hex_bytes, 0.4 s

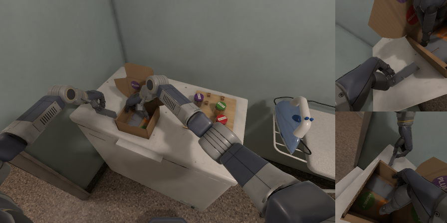R -148 585 483, 0 100 0, -93 0 37, 68, tips 16 -9 124, 15 103 125, 6 44 75, -10 40 66, -21 39 60. L -340 591 523, -7 100 5, -33 3 -94, 0, tips 15 -40 124, 23 -53 125, 5 -53 125, -10 -43 56, -22 -42 50. Base. Head 0 49. Camera 658, 0 76 65, 100 0 0

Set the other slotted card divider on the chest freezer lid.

7FD807A048028027F64BC80080080080080080080080080080080080080080080080B803860800800800FFF8008008008008008007FD7FA80C800800800800800800800800800800800
